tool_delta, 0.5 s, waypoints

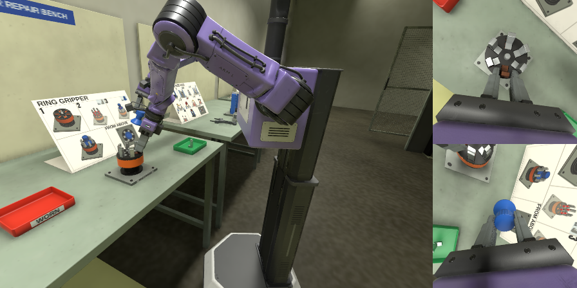R -323 225 877, -40 91 -10, -91 -41 -6, 37. L -274 316 711, -42 91 -4, -8 0 100, 24. Base. Camera 432, 2 38 93, 100 -6 0

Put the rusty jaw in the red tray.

R500500499500500500490 L503500493500500500476 B500500499
